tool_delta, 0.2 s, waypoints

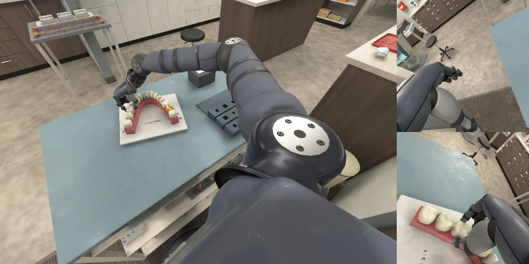R -297 488 508, 0 100 -1, -100 0 0, 14, tips 13 25 124, 15 65 125, 6 45 63, -10 43 56, -22 41 51. L -470 257 -9, 0 100 0, 78 0 -62, 96, tips 15 12 123, 21 -106 124, 4 -106 125, -13 -107 122, -28 -104 102. Base. Head -52 52. Camera 567, 0 79 62, 100 0 0

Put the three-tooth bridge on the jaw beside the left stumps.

R500500504500500500486t502517495i503483495m500500500r500500500l501500501 L501500500500500500500 B500500500
